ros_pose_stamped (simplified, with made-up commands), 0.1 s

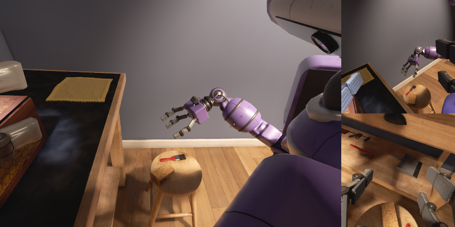R 524 -229 766, 37 80 -48, 89 -45 -7, 92. L 449 235 1155, 21 -97 -11, -98 -21 1, 128. Camera 202 251 1251, 47 -67 -58, -78 -62 9
right_pose: {position: {x: 0.5241, y: -0.2294, z: 0.7659}, orientation: {x: -0.742, y: -0.436, z: -0.419, w: 0.291}}
right_gripper: {position: 0.0919}
left_pose: {position: {x: 0.4489, y: 0.2352, z: 1.1546}, orientation: {x: 0.584, y: -0.464, z: 0.515, w: 0.422}}
left_gripper: {position: 0.1280}

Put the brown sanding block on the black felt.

right_pose: {position: {x: 0.5281, y: -0.2299, z: 0.7139}, orientation: {x: -0.732, y: -0.487, z: -0.385, w: 0.281}}
left_pose: {position: {x: 0.4490, y: 0.2352, z: 1.1548}, orientation: {x: 0.584, y: -0.464, z: 0.516, w: 0.422}}
